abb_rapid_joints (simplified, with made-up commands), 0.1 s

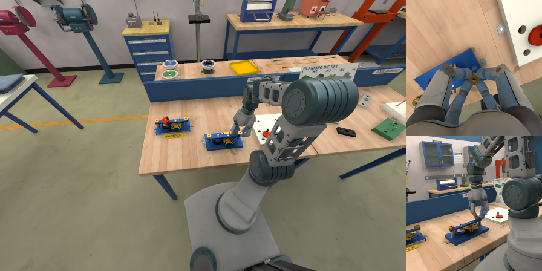R joints 57 -49 -3 132 0 51 163, 416 -176 81, 0 0 -100, -99 -16 0, 21, tips 0 -20 157, 20 0 157, 0 20 157, -19 0 158. Torso joints 579. Base. Camera 11 144 683, 58 -15 -80, -25 -97 0
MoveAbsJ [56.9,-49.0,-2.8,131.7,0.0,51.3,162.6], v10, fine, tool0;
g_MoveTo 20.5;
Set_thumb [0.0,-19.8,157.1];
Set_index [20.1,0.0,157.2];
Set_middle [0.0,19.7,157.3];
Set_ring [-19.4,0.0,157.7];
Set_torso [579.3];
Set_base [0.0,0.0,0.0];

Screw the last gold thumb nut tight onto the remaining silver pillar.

MoveAbsJ [57.1,-49.2,-2.7,131.7,0.0,51.2,160.6], v10, fine, tool0;
g_MoveTo 6.6;
Set_thumb [0.0,-17.8,157.1];
Set_index [17.1,0.0,156.1];
Set_middle [0.0,16.7,156.3];
Set_ring [-16.4,0.0,156.7];
